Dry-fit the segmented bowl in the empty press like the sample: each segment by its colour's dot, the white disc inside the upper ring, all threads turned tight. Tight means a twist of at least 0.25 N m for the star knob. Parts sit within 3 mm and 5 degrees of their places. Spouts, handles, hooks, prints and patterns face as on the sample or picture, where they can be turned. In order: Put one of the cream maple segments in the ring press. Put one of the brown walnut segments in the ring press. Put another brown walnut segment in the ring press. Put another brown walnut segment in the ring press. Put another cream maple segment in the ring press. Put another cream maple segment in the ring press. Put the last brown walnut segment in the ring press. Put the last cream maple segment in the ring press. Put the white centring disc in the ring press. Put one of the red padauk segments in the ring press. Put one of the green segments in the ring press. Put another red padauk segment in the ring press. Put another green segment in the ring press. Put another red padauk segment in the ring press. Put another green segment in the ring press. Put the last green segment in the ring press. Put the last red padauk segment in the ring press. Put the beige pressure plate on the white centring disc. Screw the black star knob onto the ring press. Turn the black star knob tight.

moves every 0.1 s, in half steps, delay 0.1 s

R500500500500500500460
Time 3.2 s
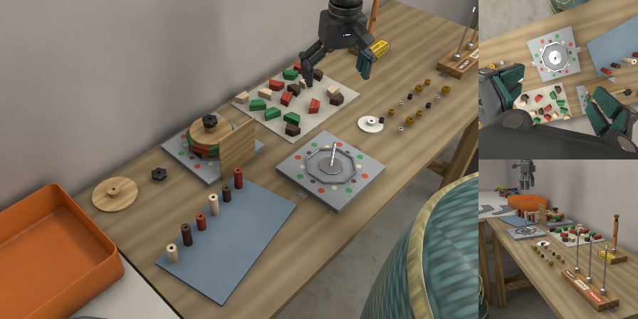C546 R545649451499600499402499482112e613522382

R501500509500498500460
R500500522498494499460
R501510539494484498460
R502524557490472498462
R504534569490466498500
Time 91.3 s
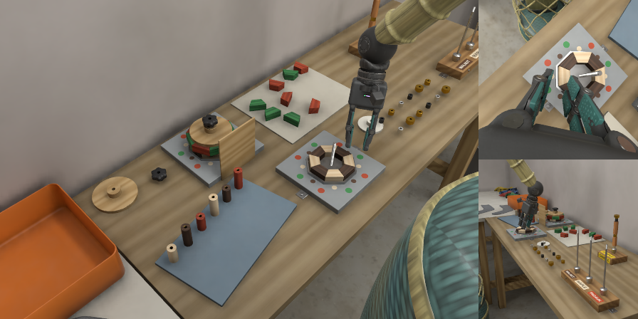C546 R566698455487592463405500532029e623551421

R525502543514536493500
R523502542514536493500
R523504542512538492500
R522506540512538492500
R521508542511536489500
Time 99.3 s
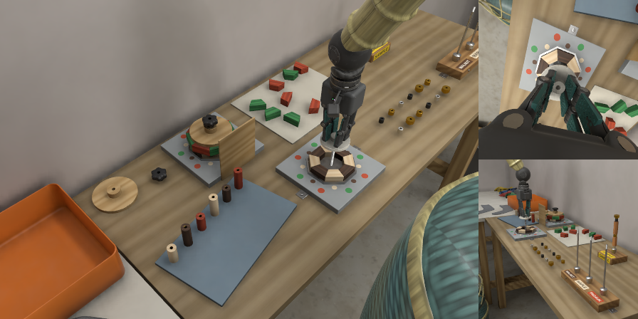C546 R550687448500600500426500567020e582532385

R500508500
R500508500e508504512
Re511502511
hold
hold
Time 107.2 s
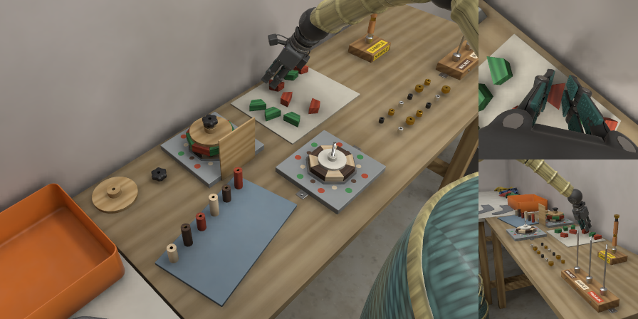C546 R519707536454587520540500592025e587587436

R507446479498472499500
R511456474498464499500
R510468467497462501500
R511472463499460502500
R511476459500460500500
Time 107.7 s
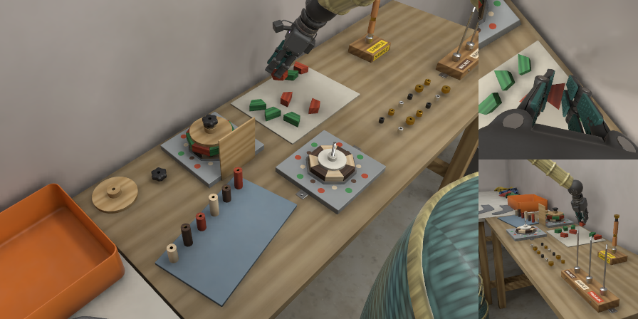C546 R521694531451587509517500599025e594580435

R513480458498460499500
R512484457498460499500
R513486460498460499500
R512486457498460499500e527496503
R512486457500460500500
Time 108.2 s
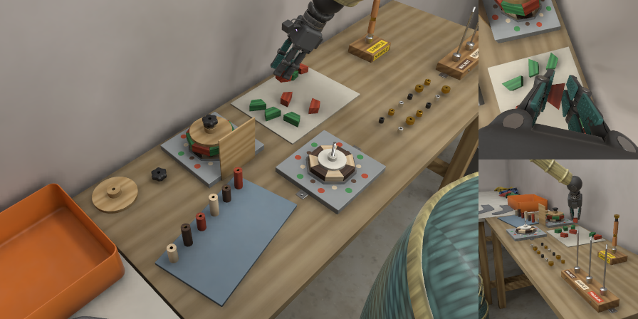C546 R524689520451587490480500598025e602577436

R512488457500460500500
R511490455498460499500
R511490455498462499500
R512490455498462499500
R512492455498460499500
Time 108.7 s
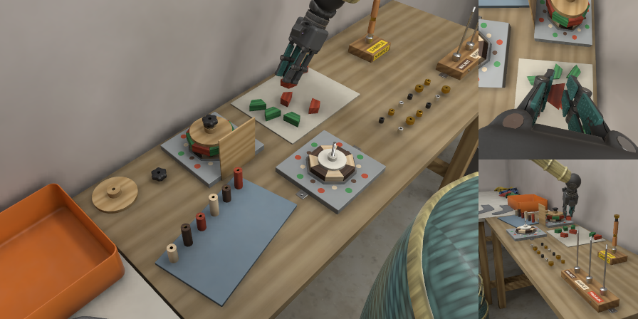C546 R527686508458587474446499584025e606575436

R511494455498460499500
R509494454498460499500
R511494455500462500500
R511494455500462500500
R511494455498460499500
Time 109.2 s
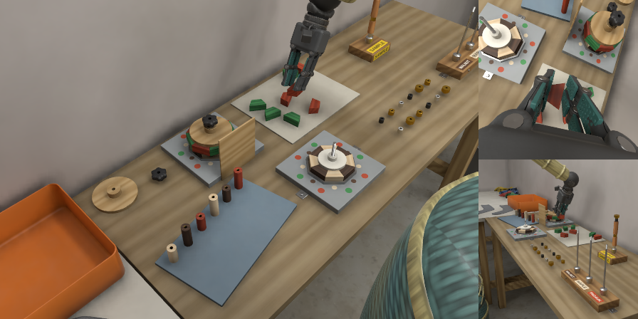C546 R531684496470587460420500560025e607573435

R511494455499460497500
R511494455501460498500
R511494455500462500500
R509496452498462499500
R511498455498462499500e497490492
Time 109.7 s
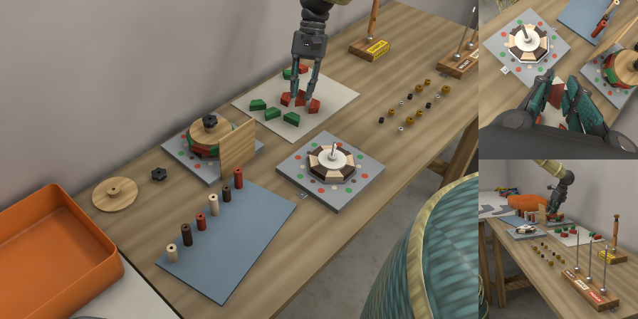C546 R534682483486587452404499527025e606569432

R511498453498462499500e497488492
R511496453500462500500e495486491
R511498453500462500500
R509500452499460497500
R509500454499460497500
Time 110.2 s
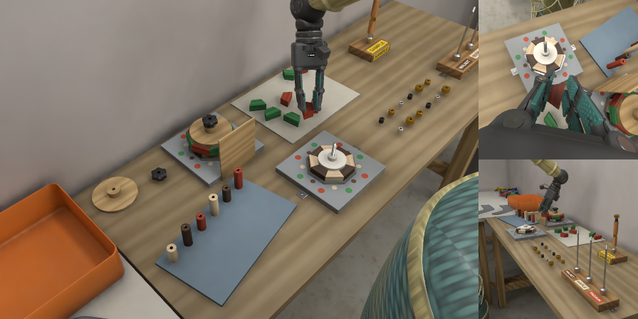C546 R537682471504587450400499491025e605565429

R509500452500462500500
R512502451500462500500
R512502451500462500500
R509502452498460499500e493484486
R511504453498460499500e495484487
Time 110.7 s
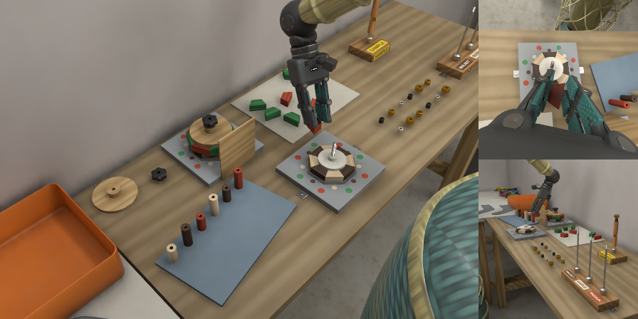C546 R540683458521587455410500456025e602560425

R511506453500462500500e494482484
R511506453500462500500e492482483
R512508451500462500500e490484483
R511514453500462500500e487486484
R512520455500462500500e484488487
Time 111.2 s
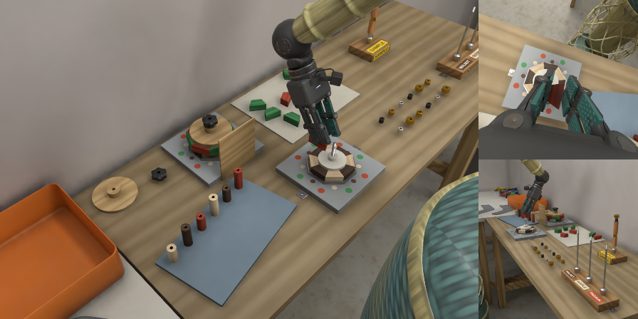C546 R543684445536587466432500427025e600555421

R513524460498464499500e482492490
R511534468498468499500e482504497
R509540480500474500500e483512504
R506534492500486500500
R503520499
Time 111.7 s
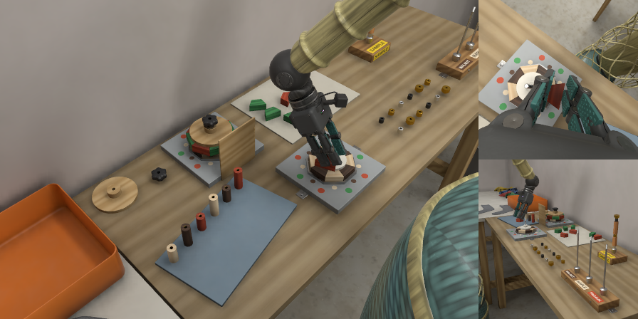C546 R546692435545587479458500409025e596555419

R500508500
R500502500
hold
hold
R500502500
R502506501
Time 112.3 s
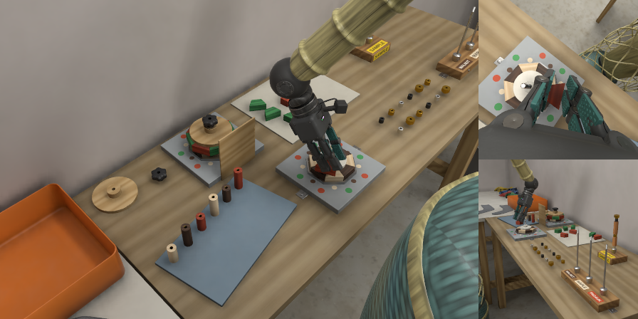C546 R547695435545587479459500409025e595556420

R502508501
R502508501
R502508501
R501510503
R499510502
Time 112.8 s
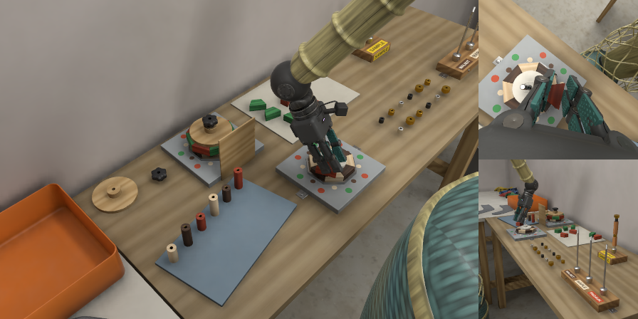C546 R547698436546587479459500409025e594557420

R500510500
R500506500
hold
hold
R500502500501500498510
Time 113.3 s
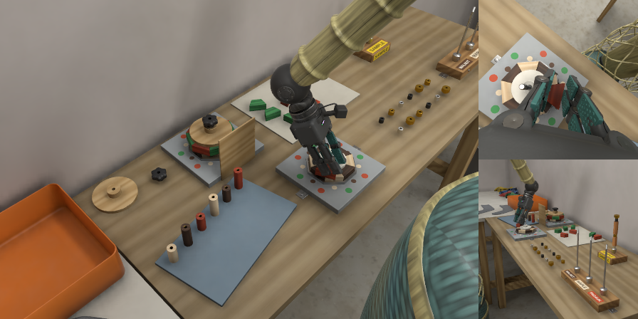C546 R547699436545587479459499409025e593558421

R500502500501500498507
hold
hold
hold
hold
R498480499
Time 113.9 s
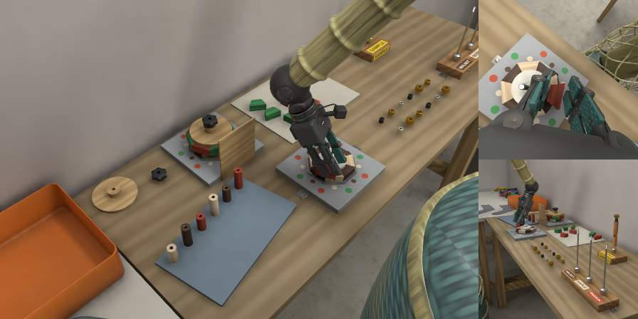C546 R547700436546586480459500409032e593558421

R497460501500496500500
R492436514500486500500e520470483
R484426532500476500500e520474483
R474438561500470500500
R464464580500468500500
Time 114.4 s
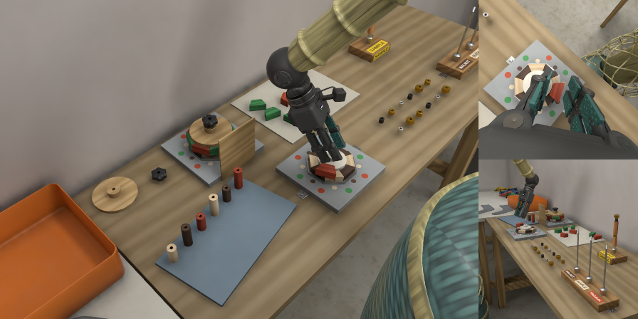C546 R545687439547587484469500405032e596553417

R458488593500468500500
R457506597500468500500e469542526
R458518595501466498500e468552530
R458526593503466499500e466554529
R458530593502466501500
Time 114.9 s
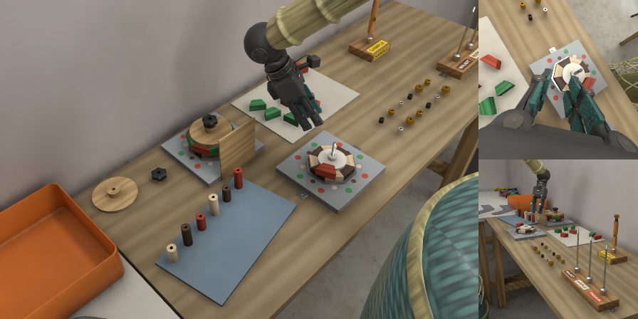C546 R535684463550587498498499400032e590561422

R458534593502466501500
R459538591502466501500
R459542591502466501500e469564526
R461542588502466501500e474566526
R465544583502468501500e475566524
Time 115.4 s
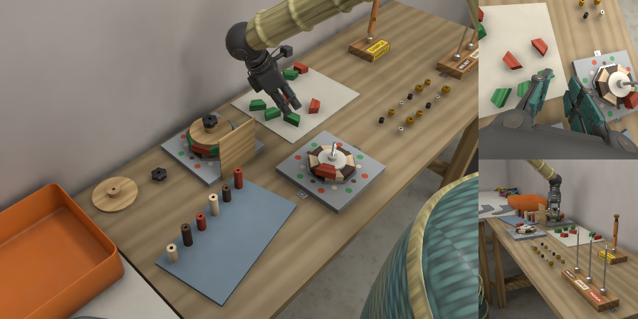C546 R524693488548587513528499404032e581577429

R472540566502476501500
R479534545502484501500
R489526521
R497518507502496501500
hold
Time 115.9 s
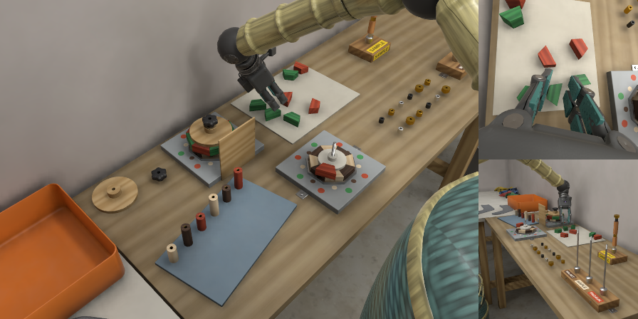C546 R517702503545587522545499411032e576590433

hold
hold
hold
R501504498
R501510498
R501512498
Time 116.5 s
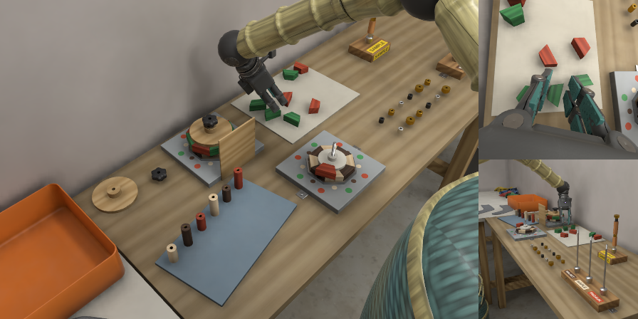C546 R518704504544587523546500411032e576591433

R500510500
R500510500
R500510500
R500512500500498500500
R500510500
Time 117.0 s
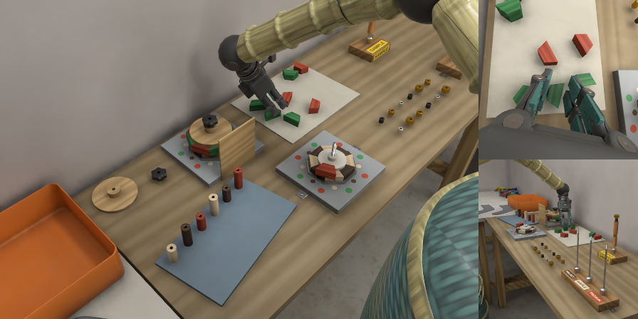C546 R518707503544587523546500411032e575592434

R501506498
hold
R500500500
hold
R500500500500500500487
hold
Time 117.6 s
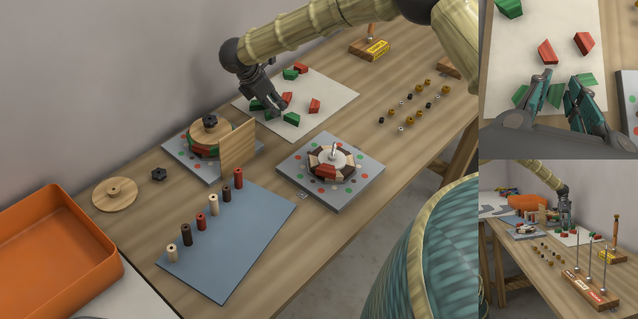C546 R518708503544587523546500411032e575593434

hold
hold
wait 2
R500480500
R501460498500498500500e512476497
R508442492500488500500e529454493
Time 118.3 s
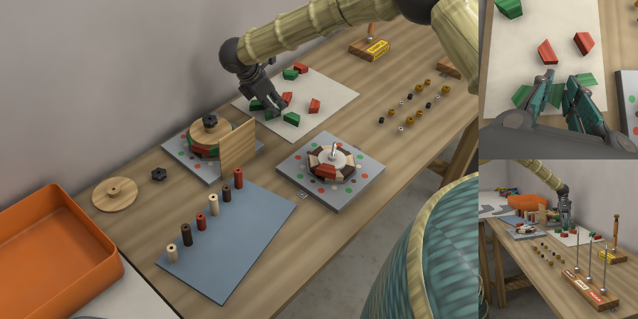C546 R518707503544587523546500411025e575592434

R515438485500474500500
R522448473500466500500
R531460463500464500500
R535472458498464499500
R540478456498464499500e559440484
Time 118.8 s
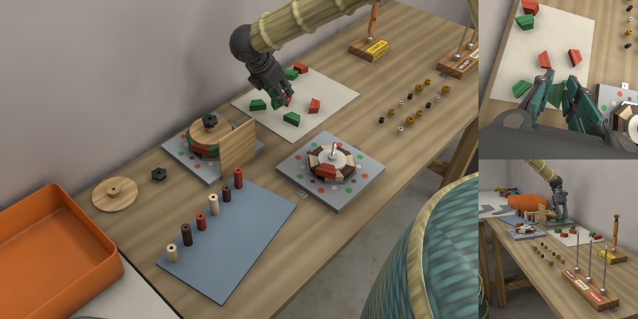C546 R522693498537587533566501425025e585575430

R541484454498464499500e561446484
R541488454498464499500e557450483
R542492453498464499500e558452481
R542496453500464500500e557458483
R544498453500464500500
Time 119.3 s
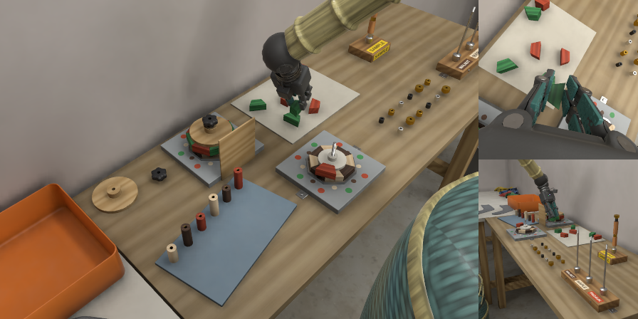C546 R533689486524587544587500452025e601560425

R543498455498462499500
R543500455498462499500
R543502455498464499500e562476487
R544504453498464499500e566480489
R543504455500464500500e566482489
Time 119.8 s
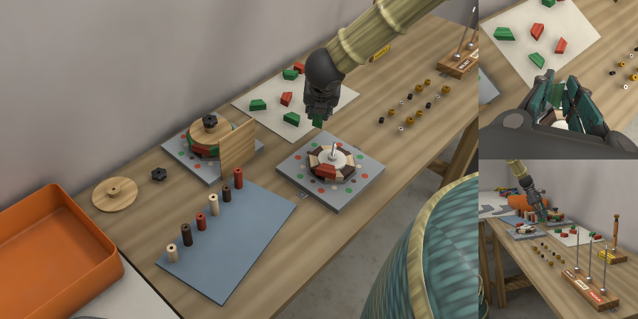C546 R545689473507586550599500485025e616550420

R541504454500464500500e566486489
R541504454498464499500e567490489
R541508454498464499500e571496491
R540512456498464499500e570500495
R536516461500470500500
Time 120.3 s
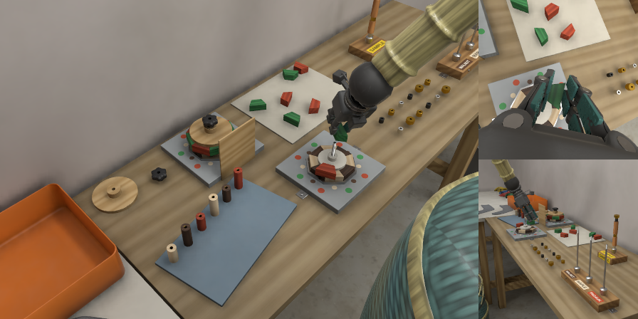C546 R556691461490586549598500519025e634547417

R527518468500478500500
R512518481498488499500
R502514494
R498508499
hold
